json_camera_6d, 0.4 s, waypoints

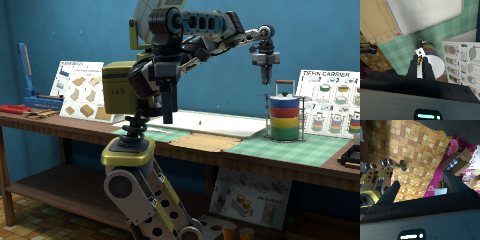R -22 -17 1068, 5 97 23, -8 24 -97, 110. L 372 -167 1973, 5 97 23, 93 -13 34, 13. Base. Camera 1349, -5 -97 -23
{"right": {"position": [-0.022, -0.017, 1.068], "rotation": [0.995, -0.029, -0.092, -0.082, 0.238, -0.968], "gripper": 0.110}, "left": {"position": [0.372, -0.167, 1.973], "rotation": [-0.358, -0.200, 0.912, 0.933, -0.126, 0.338], "gripper": 0.013}, "base": [0.000, 0.000, 0.000]}

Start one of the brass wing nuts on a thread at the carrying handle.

{"right": {"position": [-0.022, -0.018, 1.068], "rotation": [0.995, -0.030, -0.092, -0.082, 0.238, -0.968], "gripper": 0.110}, "left": {"position": [0.374, -0.160, 1.973], "rotation": [-0.390, -0.195, 0.900, 0.920, -0.133, 0.370], "gripper": 0.000}, "base": [0.000, 0.000, 0.000]}
